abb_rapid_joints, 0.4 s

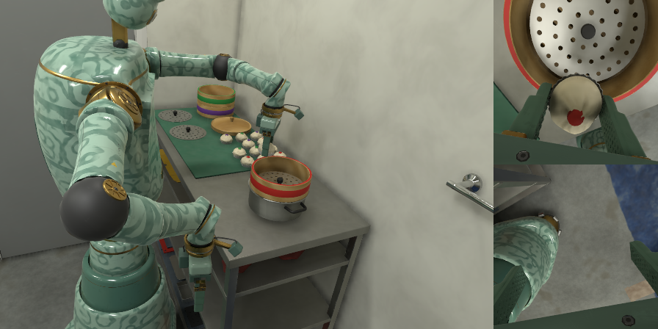R joints 46 90 -83 133 79 -72 71, 239 -381 892, -1 0 -100, 1 -100 0, 110. L joints 93 13 -87 82 125 -113 81, 488 20 1069, 0 0 -100, -43 -90 0, 51. Torso joints 392. Base. Camera 176 -1009 1579, 21 86 -47, 98 -18 10
T_ROB_R: MoveAbsJ [45.9,90.5,-83.3,133.4,78.7,-72.0,70.8], vmax, fine, tool0;
T_ROB_R: g_MoveTo 110.0;
T_ROB_L: MoveAbsJ [93.3,12.5,-87.1,82.3,125.4,-112.9,81.2], vmax, fine, tool0;
T_ROB_L: g_MoveTo 50.6;
Set_torso [392.4];
Set_base [0.0,0.0,0.0];

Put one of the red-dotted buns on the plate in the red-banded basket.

T_ROB_R: MoveAbsJ [45.9,90.5,-83.3,133.5,78.7,-71.9,70.8], vmax, fine, tool0;
T_ROB_L: MoveAbsJ [82.7,11.2,-88.5,79.1,111.3,-104.5,75.4], vmax, fine, tool0;
T_ROB_L: g_MoveTo 49.7;
Set_base [0.1,-0.2,0.0];
